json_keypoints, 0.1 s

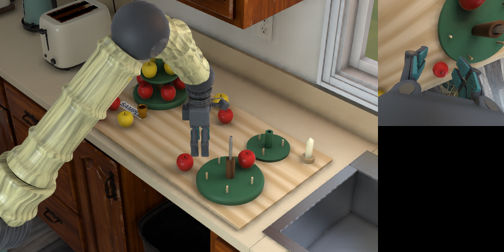R 719 -338 1011, 1 -1 -100, -87 -50 0, 67. Camera -479 -1105 2112, 67 45 -59, 55 -84 -2
{"arm": {"points": [717.6, -336.8, 1130.7, 756.2, -315.8, 1010.9, 680.9, -359.3, 1010.5]}}

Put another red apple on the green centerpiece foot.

{"arm": {"points": [692.7, -312.0, 1121.5, 730.9, -290.3, 1001.6, 655.5, -333.8, 1001.4]}}
